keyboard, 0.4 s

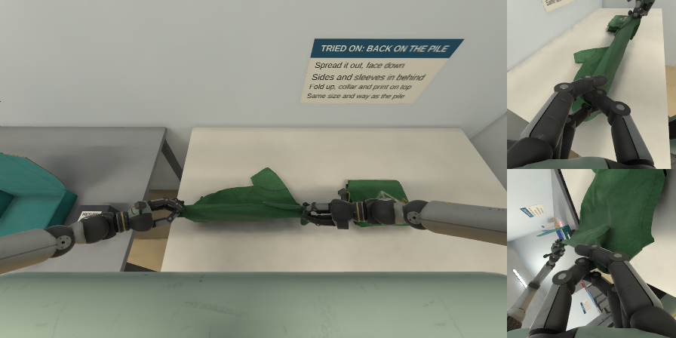R 179 672 255, -87 46 16, 41 87 -26, 0, tips 0 6 141, 23 -14 139, 0 18 152, -23 -14 139. L -253 661 263, 82 40 41, 39 15 -91, 0, tips 0 -6 141, 23 13 139, 0 -17 152, -23 13 140. Base. Head 0 57. Camera 847, 0 84 54, 100 0 0

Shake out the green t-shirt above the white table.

R> f29 s37 i1 q3 l2 L> f34 s36 k1 e1 j2
